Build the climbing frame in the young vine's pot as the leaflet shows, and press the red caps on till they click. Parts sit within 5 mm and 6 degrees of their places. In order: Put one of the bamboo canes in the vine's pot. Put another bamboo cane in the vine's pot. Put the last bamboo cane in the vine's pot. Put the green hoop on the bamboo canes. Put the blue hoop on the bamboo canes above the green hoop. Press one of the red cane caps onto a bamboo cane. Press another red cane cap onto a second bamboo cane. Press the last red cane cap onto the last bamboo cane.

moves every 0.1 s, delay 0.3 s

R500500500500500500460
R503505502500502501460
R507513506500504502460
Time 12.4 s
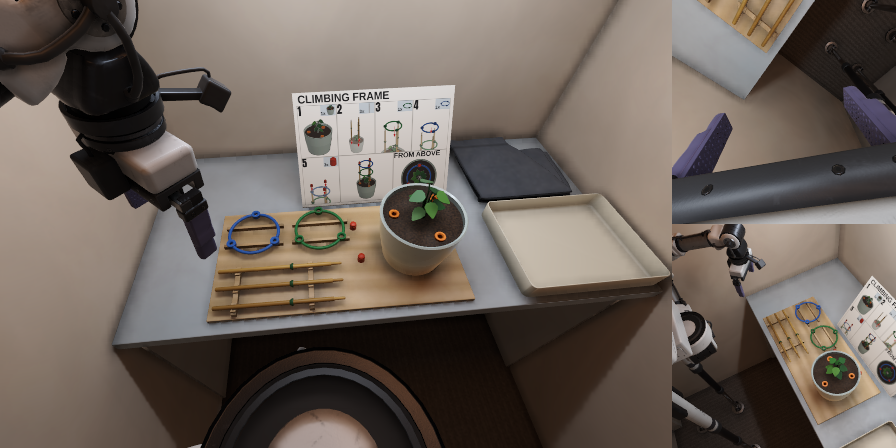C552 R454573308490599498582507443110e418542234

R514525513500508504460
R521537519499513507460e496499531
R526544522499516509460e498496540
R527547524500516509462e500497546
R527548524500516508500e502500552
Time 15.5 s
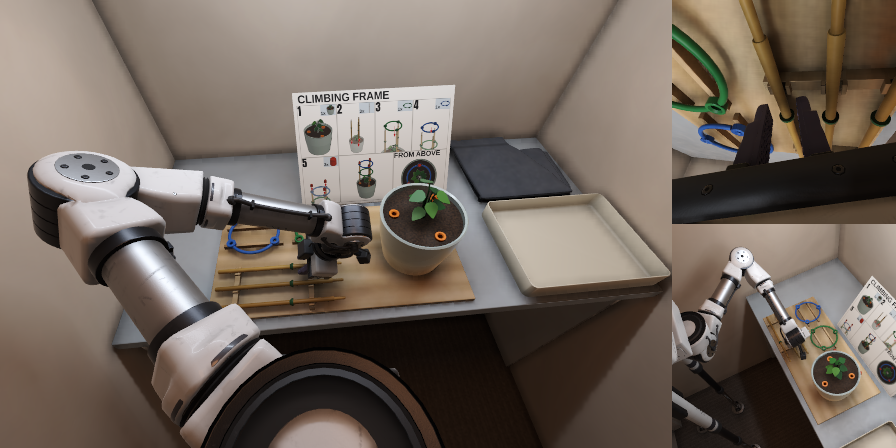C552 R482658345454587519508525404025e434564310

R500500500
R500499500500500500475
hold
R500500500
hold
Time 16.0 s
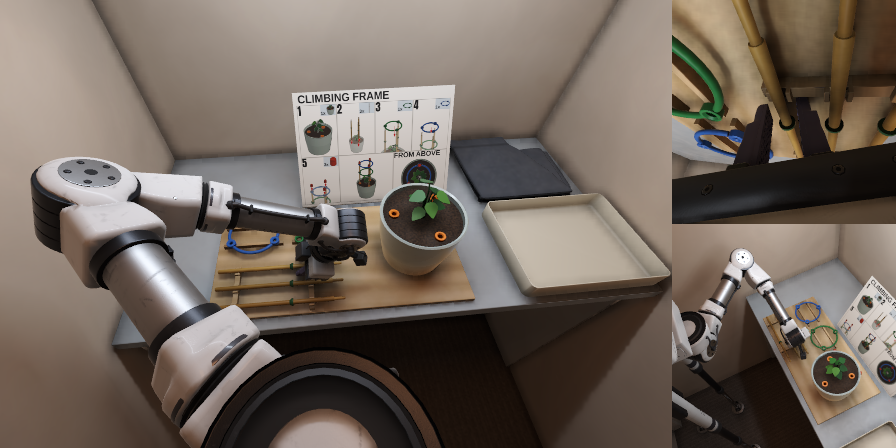C552 R481660346454587519508525404025e433565309

hold
hold
hold
hold
hold
hold
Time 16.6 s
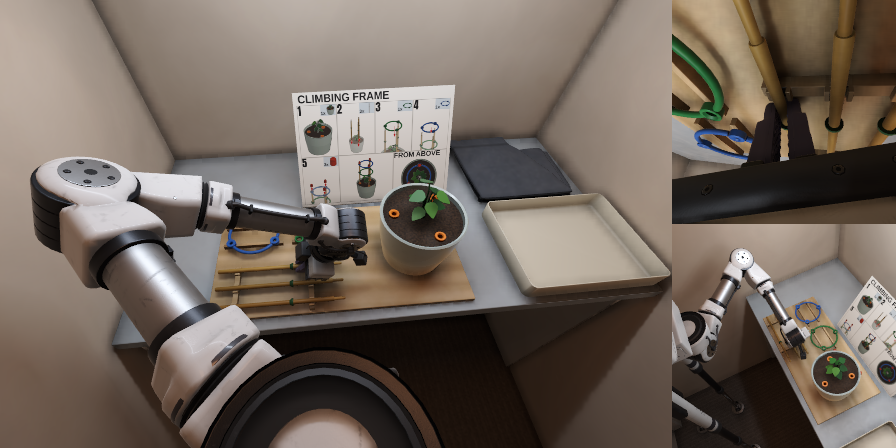C552 R481660346454587519508525404009e433565309

R500494500
R501487501501500499500
R505476504502499497500e499484494
R511467509503497494500e498481492
R519459515506494488500e493483486
R525455520509492483500e492488484
R530452523510491480500
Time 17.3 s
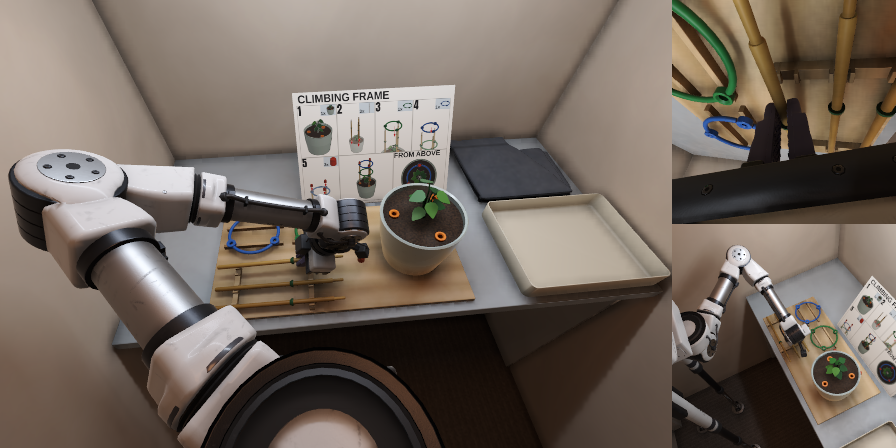C552 R484651348458588521511528405009e432559307

R533451525511490478500
R534450526512489477500
R534449526512489477500e495502494
R533449527512490478500e500500499
R534448527512490479500e503501504
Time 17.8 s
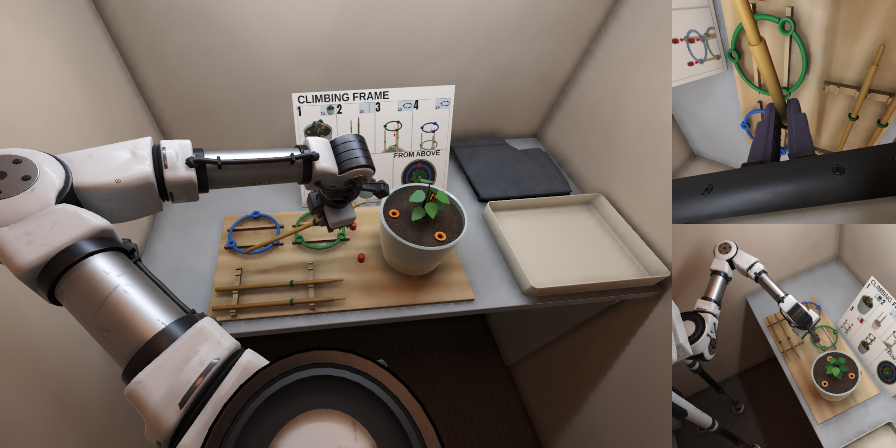C552 R500624360488594533539535415009e428556300

R534448528512490481500e507500510
R534449528512490482500e510498513
R536452526512491481500e511499514
R537455523513491480500e510502514
R536461518513491478500e508508513
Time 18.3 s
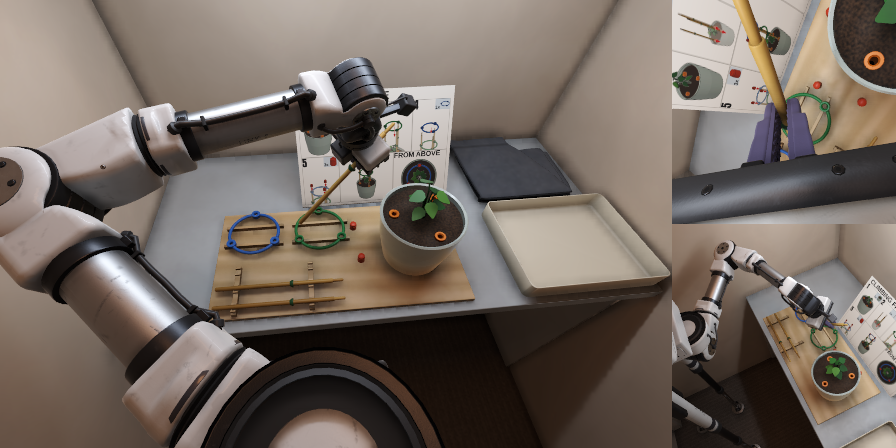C552 R516599373511586550565532431009e429556301

R536466515513492476500e507514513
R534471512514493476500e507519513
R530476509513493477500e507522513
R523483505510495482500e507519511
R515488503507497488500
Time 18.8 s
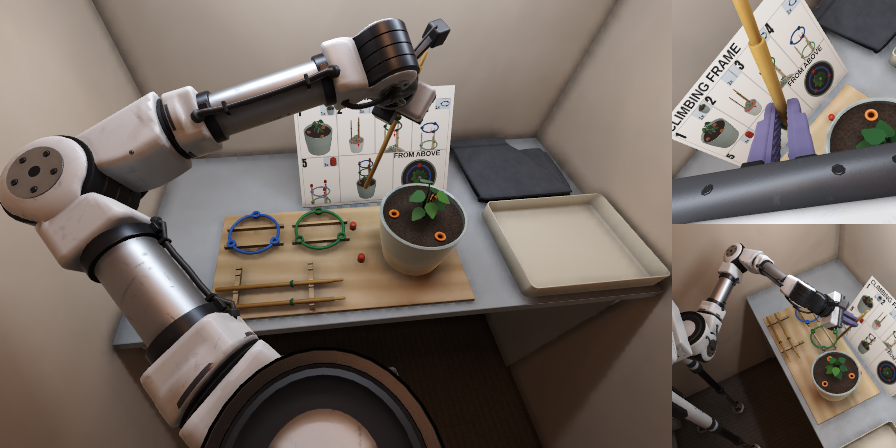C552 R538576383534560573586512450009e435560310

R508494502503499494500
hold
R500500500
hold
R500500499
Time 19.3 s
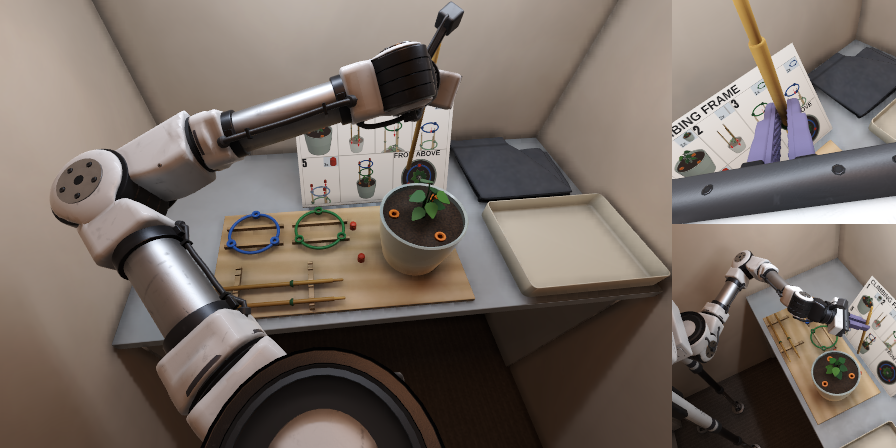C552 R545570385540545580590499455009e437567314

R505500496
R512500491501500500500
R521501483
R527503477e518491514
R527506477e519491514
R523511481e517497513
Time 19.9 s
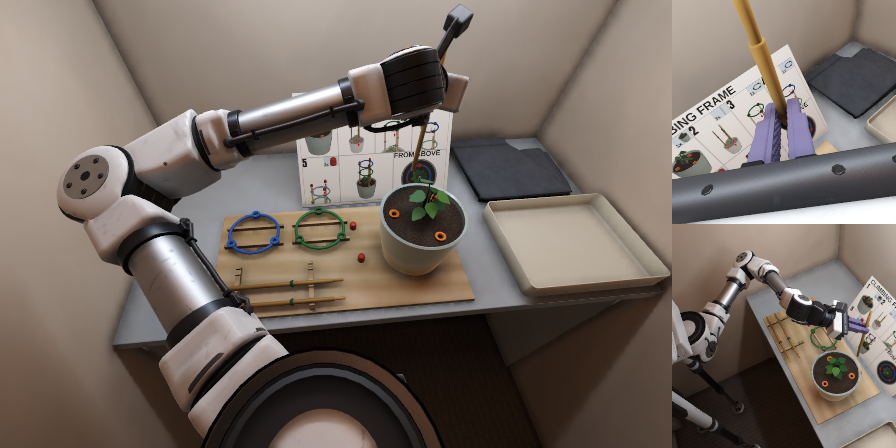C552 R550570381540544580589500455009e440566316

R515516488e512502509
R508518494
R503518498500500500500
R500516500
R500515500
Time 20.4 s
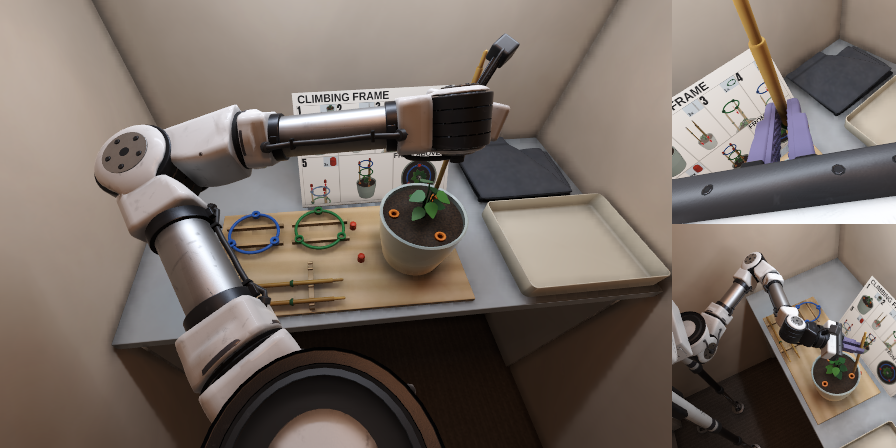C552 R560576372540544580590500455009e447564322

R500515500
R500517500
R500518500e499509500
R500519500e500508500
R500519500e499511500
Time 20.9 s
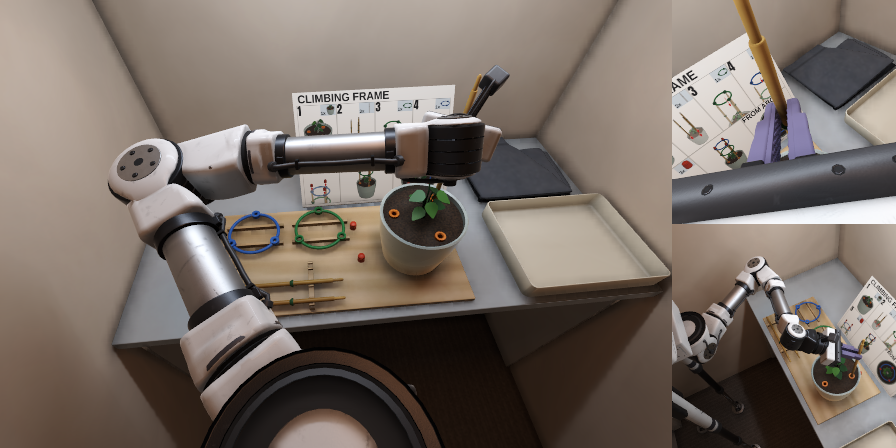C552 R560585372540544580590500455009e447571323

R500516500e500509500
R500513500
R500509500
R500506500
R500503500
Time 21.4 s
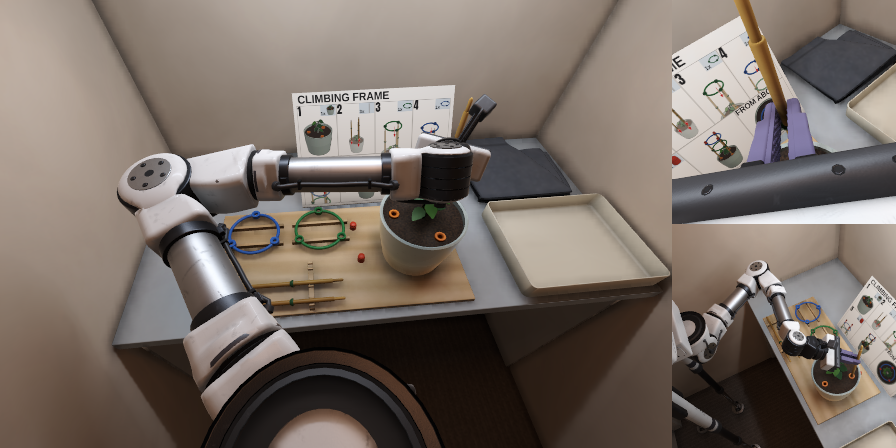C552 R560594372540544581590500456009e447576323

hold
hold
hold
R500500500500500500516
hold
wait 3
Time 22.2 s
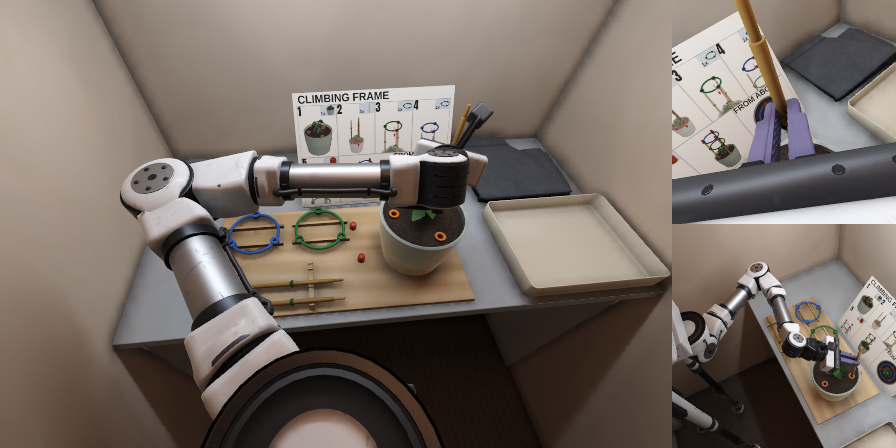C552 R560596372540544581590500456009e446577323

hold
hold
hold
hold
hold
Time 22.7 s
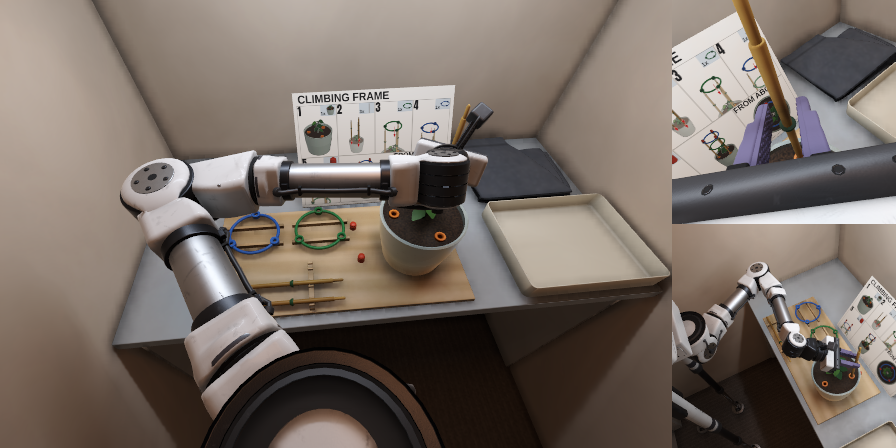C552 R560596372540544581590500456025e446577323

hold
R498499496
R495498491
R491498483498501503500
R488498475496502506500e492484492
R486500471492503512500e491471492
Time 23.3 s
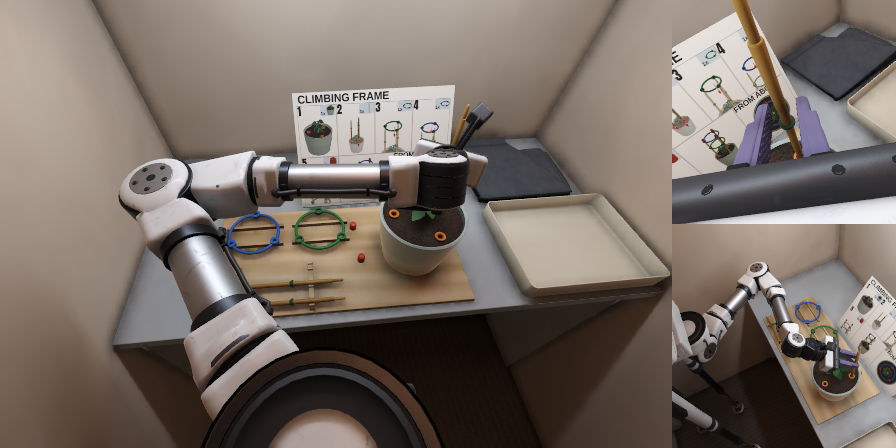C552 R559596370540544581590500455025e445577322

R485504470489505517500e495464492
R485507471486507521500
R486508472485507522500
R486508473485508523500
R485508474484508523500
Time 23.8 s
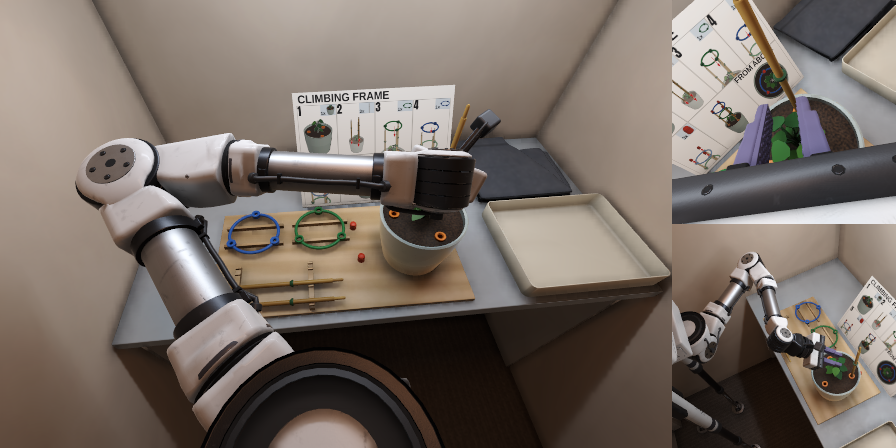C552 R552597356533564569584514448025e442562318

R484509475484508523500
R482511475485508523500e515477503
R479516476486508523500e514481503
R475521478488509522500e511490503
R469530484491510519500e499500499
